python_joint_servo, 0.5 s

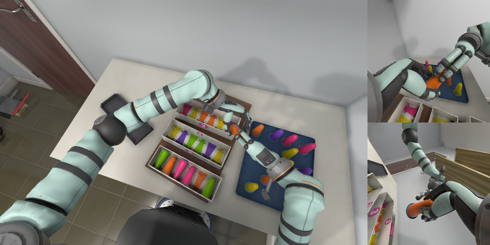R joints 12 17 2 127 87 -69 -36, 454 -123 255, 64 44 -63, 16 73 67, 17, tips 13 25 105, 18 54 106, 3 55 105. L joints 70 19 -46 69 121 -77 24, 480 -107 247, -54 -36 -76, -52 85 -3, 38, tips 13 -14 105, 17 -64 106, 3 -65 106. Torso joints 281. Base. Camera 237 -29 760, 39 17 -91, 31 -95 -5
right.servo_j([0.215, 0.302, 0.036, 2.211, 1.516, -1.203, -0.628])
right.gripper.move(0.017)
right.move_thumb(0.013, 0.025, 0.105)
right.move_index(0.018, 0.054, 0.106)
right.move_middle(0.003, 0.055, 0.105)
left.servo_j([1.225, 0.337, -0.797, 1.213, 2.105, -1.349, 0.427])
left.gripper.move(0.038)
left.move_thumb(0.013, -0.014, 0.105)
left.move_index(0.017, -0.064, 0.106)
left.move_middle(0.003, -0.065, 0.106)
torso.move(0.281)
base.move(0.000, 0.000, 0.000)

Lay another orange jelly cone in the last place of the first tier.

right.servo_j([0.214, 0.301, 0.035, 2.211, 1.515, -1.203, -0.629])
right.gripper.move(0.002)
right.move_thumb(0.015, 0.037, 0.101)
right.move_index(0.018, 0.047, 0.104)
right.move_middle(0.003, 0.052, 0.104)
left.servo_j([1.223, 0.335, -0.797, 1.214, 2.102, -1.346, 0.426])
left.gripper.move(0.026)
left.move_thumb(0.013, -0.020, 0.105)
left.move_index(0.017, -0.058, 0.106)
left.move_middle(0.003, -0.059, 0.106)
